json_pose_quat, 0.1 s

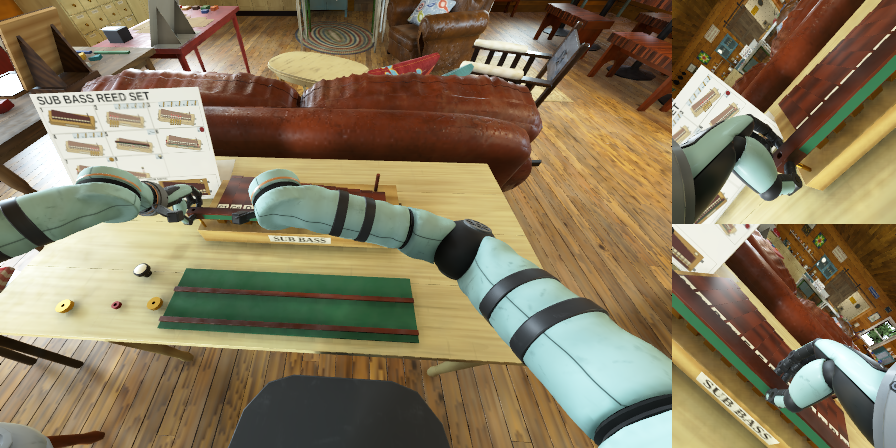R 503 123 915, 10 2 -99, 99 2 11, 16, tips 13 23 104, 20 51 106, 5 51 105. L 502 366 898, 5 0 -100, -100 -1 -5, 9, tips 14 -24 91, 15 -52 92, 5 -38 52. Base. Camera 156 7 1331, 61 4 -79, 6 -100 -1
{"right": {"position": [0.503, 0.123, 0.915], "rotation": [0.029, 0.699, 0.713, 0.045], "gripper": 0.016, "thumb": [0.013, 0.023, 0.104], "index": [0.020, 0.051, 0.106], "middle": [0.005, 0.051, 0.105]}, "left": {"position": [0.502, 0.366, 0.898], "rotation": [0.017, -0.710, 0.704, -0.020], "gripper": 0.009, "thumb": [0.014, -0.024, 0.091], "index": [0.015, -0.052, 0.092], "middle": [0.005, -0.038, 0.052]}, "base": [0.000, 0.000, 0.000]}

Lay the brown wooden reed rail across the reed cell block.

{"right": {"position": [0.504, 0.123, 0.916], "rotation": [0.029, 0.699, 0.713, 0.046], "gripper": 0.001, "thumb": [0.013, 0.035, 0.101], "index": [0.019, 0.046, 0.104], "middle": [0.005, 0.047, 0.104]}, "left": {"position": [0.503, 0.366, 0.898], "rotation": [0.018, -0.709, 0.704, -0.021], "gripper": 0.000, "thumb": [0.014, -0.029, 0.088], "index": [0.016, -0.045, 0.089]}}
